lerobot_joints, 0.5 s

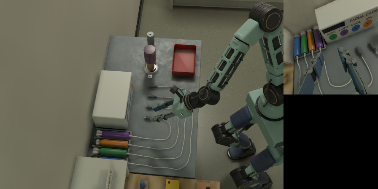R joints -104 -26 -94 132 -101 42 -69, 548 -93 146, 68 -30 -67, -46 -88 -8, 42. Torso joints 284. Camera 736 630 1612, -9 -49 -87, -96 29 -6
{"j1.pos": -103.9, "j2.pos": -26.2, "j3.pos": -94.2, "j4.pos": 132.1, "j5.pos": -101.1, "j6.pos": 42.1, "j7.pos": -69.1, "grip.pos": 31, "t1.pos": 283.7}

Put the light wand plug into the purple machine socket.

{"j1.pos": -111.3, "j2.pos": -27.8, "j3.pos": -110.2, "j4.pos": 130.9, "j5.pos": -106.2, "j6.pos": 35.2, "j7.pos": -72.7, "grip.pos": 31, "t1.pos": 283.8}
